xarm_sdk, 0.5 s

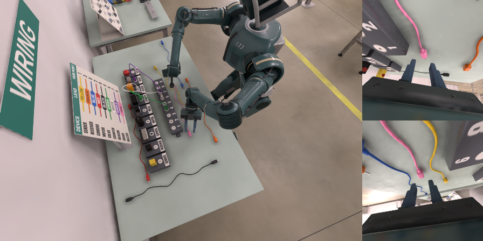R 476 -129 848, 10 -69 -72, 99 14 1, 30. L 407 325 848, 17 62 -77, -97 24 -1, 35. Base. Camera 473 735 1740, -2 -47 -88, -99 14 -5
right.set_servo_cartesian([475.6, -128.5, 848.2, 179.6, 44.0, 97.6])
right.set_gripper_position(231)
left.set_servo_cartesian([407.2, 324.5, 848.3, -179.1, 40.0, -103.5])
left.set_gripper_position(270)
base.move(0.0, 0.0, 0.0)

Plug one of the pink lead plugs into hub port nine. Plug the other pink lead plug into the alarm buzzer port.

right.set_servo_cartesian([475.3, -128.4, 822.4, 179.6, 44.0, 97.5])
left.set_servo_cartesian([407.1, 324.6, 821.6, -179.0, 39.9, -103.3])
base.move(-0.1, 0.1, 0.0)
